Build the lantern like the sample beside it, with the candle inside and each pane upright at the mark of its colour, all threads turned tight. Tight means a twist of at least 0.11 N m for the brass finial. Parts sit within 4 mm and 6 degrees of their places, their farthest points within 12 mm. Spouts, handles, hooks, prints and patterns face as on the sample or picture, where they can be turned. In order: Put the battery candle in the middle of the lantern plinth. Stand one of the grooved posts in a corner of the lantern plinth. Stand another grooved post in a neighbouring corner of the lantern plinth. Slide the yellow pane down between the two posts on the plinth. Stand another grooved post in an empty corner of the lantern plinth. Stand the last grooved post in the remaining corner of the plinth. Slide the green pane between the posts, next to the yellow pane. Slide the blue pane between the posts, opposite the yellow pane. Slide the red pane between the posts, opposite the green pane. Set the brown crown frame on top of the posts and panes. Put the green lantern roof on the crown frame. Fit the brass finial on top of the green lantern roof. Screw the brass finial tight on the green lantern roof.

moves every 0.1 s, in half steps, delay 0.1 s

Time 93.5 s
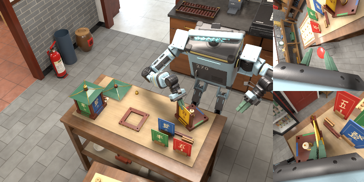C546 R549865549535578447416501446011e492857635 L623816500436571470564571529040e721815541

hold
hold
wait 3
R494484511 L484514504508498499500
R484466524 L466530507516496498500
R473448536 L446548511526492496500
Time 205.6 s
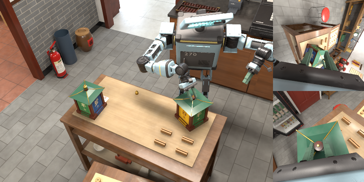C546 R566844553534579449416501445029e485820623 L647817558449571451449429451040e727813631

hold
hold
hold
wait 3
R492484512
R482466526
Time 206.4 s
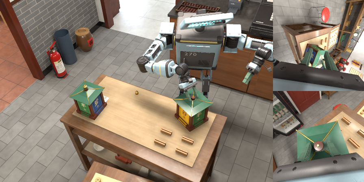C546 R566844553534579449416501445050e485820623 L647817558449571451449429451040e727813631

R467448541501500502500
R455446554504496505500
R436470562508490510500
R420504564511484513500
R409526564513482516500
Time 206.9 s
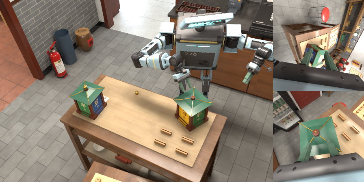C546 R554834567533582453419499442050e476814630 L648817558449571451449429451040e727813631

R408536562513482516500
R410540561515482516500
R412540561512484515500
R409542559511484513500e450504576
R409542558511486513500
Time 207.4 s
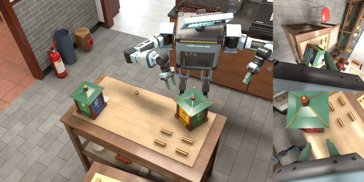C546 R530843584527590467430495429050e460817647 L647817558449571451449429451040e727813631

R411542557511486513500
R411544559510486513500
R412544556509486512500
R412544556511488511500
R412544556511486513500
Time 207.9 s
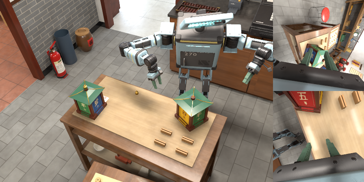C546 R506855599521595478440495420050e450818669 L647817558449571451449429451040e727813631

R412546556510486513500
R412546556510486513500
R412546556511486513500
R412548554512484515500
R415552551511482517500
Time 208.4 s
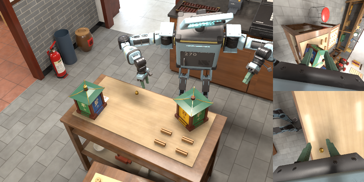C546 R482867615511599490452497412050e446817690 L647817558449571451449429451040e727813631

R420556549510482515500
R430556545511486513500
R452550530508490510500
R474544517504494505500
R491526506
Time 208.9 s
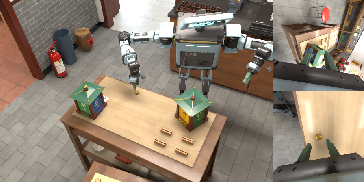C546 R464882626501600500464500407050e446816700 L647817559449571451449429451040e727813631

R498508501501500502500
hold
hold
hold
R501522497500500500497
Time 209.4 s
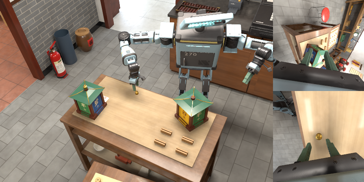C546 R464884626500600501465500406050e446816700 L647817558449571451449429451040e727813631

R502546495497500499497
R503556497
R501554497
R502546499
R500532500
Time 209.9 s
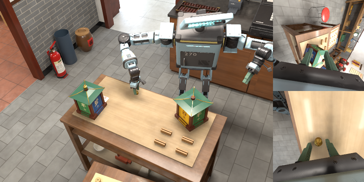C546 R464896626500600500465500406047e446819698 L647817558449571451449429451040e727813631

R500516500
hold
hold
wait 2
R500500500500500500460
R500500500500500500460
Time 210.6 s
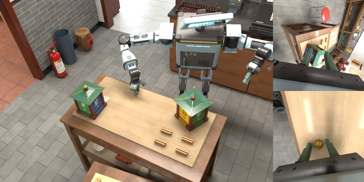C546 R464899626500600499465500406047e446820697 L647817558449571451449429451040e727813631

R500500500500500500460
R500500500500500500469
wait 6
R500490500
R500472500
R508452493500494500500
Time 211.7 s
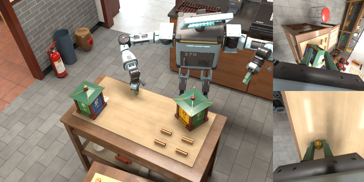C546 R464898626500600499465500406027e446820697 L647817558449571451449429451040e727813631

R522440485500486500500
R538434472501478502500
R556438461501470502500e500502451
R566442455502464499500
R570444453500464500500
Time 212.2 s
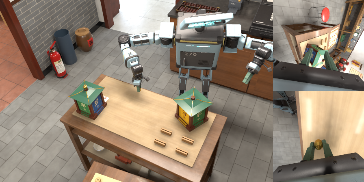C546 R472883620500600499480499402027e446819692 L647817559449571451449429451040e727813631

R572448452500464500500
R575448449500466500500
R576448446500468500500
R576450446500468500500
R576450448500470500500
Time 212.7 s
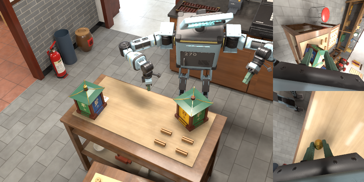C546 R492868606500600500512500401027e449821671 L647817558449571451449429451040e727813631

R576450448500472500500e539486409
R576452448500472500500e546480411
R576452446500472500500e551476416
R579450445500472500500e555460420
R578452448500472500500e559454427
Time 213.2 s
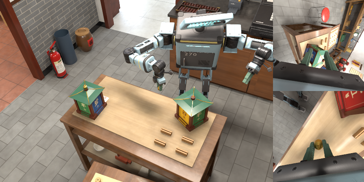C546 R512855592500600500539500408027e461817646 L647817558449571451449429451040e727813630

R578452448500472500500e562446435
R578454448500472500500e568450439
R576456446498470501500e569452447
R579452445498468501500e577448450
R577456446500468500500e584458452
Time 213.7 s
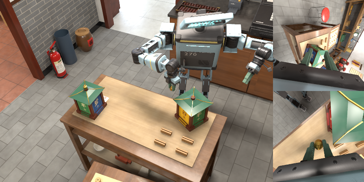C546 R533842577500600500563500422027e478803628 L647817558449571451449429451040e727812631

R579456445500466500500
R576458448500464500500
R572464452500464500500e590462473
R570470453497464499500e590466477
R566478455497466499500e590478482
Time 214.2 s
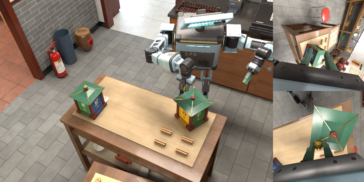C546 R554831563500600501584501446027e503794617 L647817558449571451449430451040e727813631

R553498464500472500500
R530518477500484500500
R511526489498494501500
hold
hold
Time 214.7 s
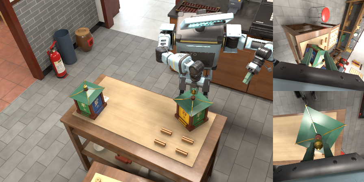C546 R566832555499600500593501464027e518792614 L647817558449571451449429451040e727813631

hold
R500500500
hold
hold
R501514502501498497500
R501526504
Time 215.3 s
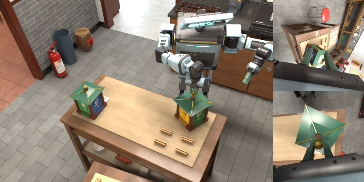C546 R565832555500600500593500464027e518793613 L647817558449571451449429451040e727813631

R499528503501500497500
R498522501501500497500
R501520502
R501516502
R500510500
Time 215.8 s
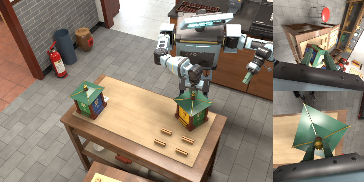C546 R565839556502600501594499465027e515796613 L647817558449571451449429451040e727813631

hold
hold
R500504500500546500500
R500504500500590500500
R500504500502608499500
R500504500502610499500
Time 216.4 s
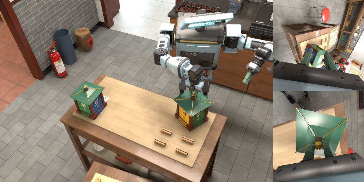C546 R565840556502600500578499437027e515797613 L647817558449571451449429451040e727813631

R500504500503610501500
R499504498503610501500
R499504498503612501500
R500504500501612502500
R500504500503612501500
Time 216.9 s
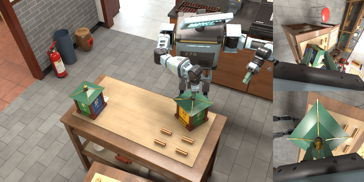C546 R565840555502600501489501401027e515796613 L647817559449571451449429451040e727813631

R500504500502610499500
R500504500502610499500e501488502
R500504500503610501500
R500504500503610501500
R500504500502610499500
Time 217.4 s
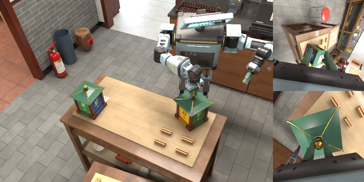C546 R565840555502600500409502458027e515793614 L647817559449571451449429451040e727813631

R498504501502610499500
R498506501502612499500
R498506501502610499500
R500506500502610499500
R500506500503610501500
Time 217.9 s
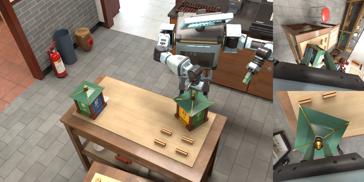C546 R565840555502600500416501555027e515791614 L647817559449571451449429451040e727813631

R500506500503612501500
R498506501502610499500
R498506501502610499500
R500506500503612501500e505484507
R500506500503604501500
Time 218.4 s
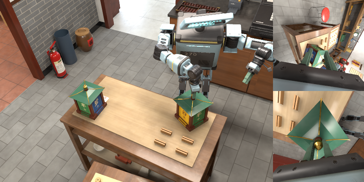C546 R565840555502600500502500600027e515789615 L647817559449571451449429451040e727813631

R500506500503564501500
R500506500503526501500
hold
hold
R500500500500500500500
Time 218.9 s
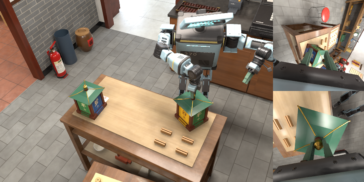C546 R565840555501600500550499587027e517786616 L647817559449571451449429451040e727813631

hold
hold
hold
R500500500500500500510
R500502500
R500504500
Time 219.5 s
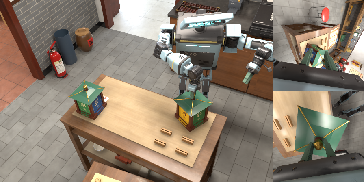C546 R565840555501600500550499587037e516786616 L647817558449571451449429451040e727813631

R500506500502500499500
R500502500502496499500
R500500500500464500500
R500500500498424501500
R500502500500400500500
